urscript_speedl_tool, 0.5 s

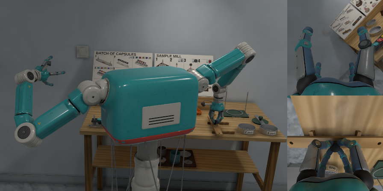R 472 791 1887, -2 100 -1, 70 2 71, 19, tips 0 -16 122, 16 0 122, 0 16 123, -16 0 122. L -468 459 1692, 32 7 94, 95 -2 -32, 126, tips 0 73 123, 73 0 123, 0 -73 123, -73 0 123. Base. Camera 844, 1 32 95, 100 -4 0

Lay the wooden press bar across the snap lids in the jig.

speedl(in_tool([0.006, -0.005, -0.154, 0.00, -0.01, -0.21]), a=5) # right
rq_move(247) # right
set_thumb([0.000, -0.001, 0.001]) # right
set_index([0.002, 0.000, 0.001]) # right
set_middle([0.000, 0.002, 0.002]) # right
set_ring([-0.001, 0.000, 0.001]) # right
speedl(in_tool([0.000, 0.000, 0.000, 0.00, 0.00, 0.00]), a=5) # left
rq_move(0) # left
set_thumb([0.000, 0.000, 0.000]) # left
set_index([0.000, 0.000, 0.000]) # left
set_middle([0.000, 0.000, 0.000]) # left
set_ring([0.000, 0.000, 0.000]) # left
set_base([0.000, 0.000, 0.000])
